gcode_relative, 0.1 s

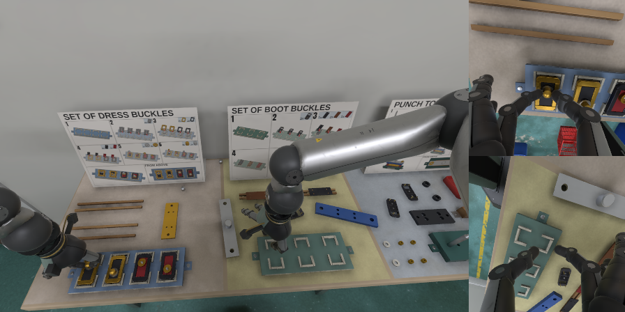R 373 -116 80, 1 1 -100, 89 46 1, 24, tips 0 -22 145, 23 102 129, 0 20 146, -23 98 133. L 339 402 45, 1 0 -100, 3 -100 0, 14, tips 0 17 146, 23 -88 140, 0 -14 147, -23 -89 139. Base. Head -3 49. Camera 132 -2 716, 66 -4 -75, -5 -100 0

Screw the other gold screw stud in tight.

T1 G91 G1 X0.0 Y0.0 Z0.0 A0.0 B0.0 C0.0 S24.2
T2 G91 G1 X-0.2 Y-0.7 Z0.1 A0.0 B-0.2 C11.6 S18.0
T2 M100 (thumb) 0.0 2.4 0.0
T2 M100 (middle) 0.0 -2.0 -0.1
